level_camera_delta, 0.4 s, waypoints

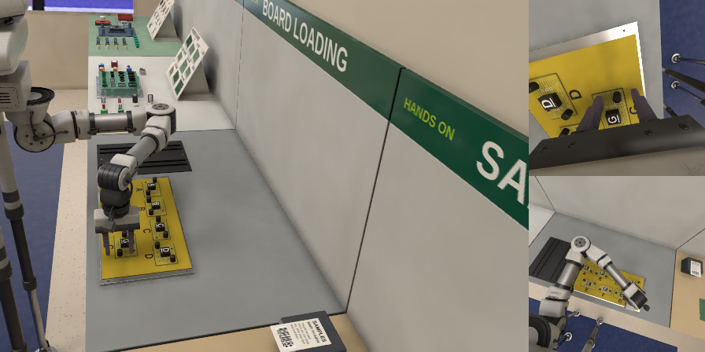R -319 845 1065, 1 100 0, -96 1 -29, 50. Base. Camera 1729, 4 48 88, 100 -9 0

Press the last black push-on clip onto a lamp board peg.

R500482500500500500499 B500500500
